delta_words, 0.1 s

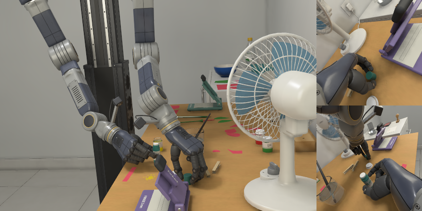R -41 422 1175, 86 50 8, 10 0 -100, 16, tips 15 27 123, 15 71 124, 6 45 64, -10 41 57, -22 42 52. L 49 442 1023, 0 100 0, -81 0 59, 27, tips 15 -25 124, 24 -67 125, 6 -68 125, -10 -43 56, -21 -41 52. Camera 462, -2 22 97, 100 8 0

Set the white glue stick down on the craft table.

R right 0 open 11t500491500i500505501m500498507r500500505l501497504 L right 0 open 11t500505500i500494500m500494500r500502504l500502505
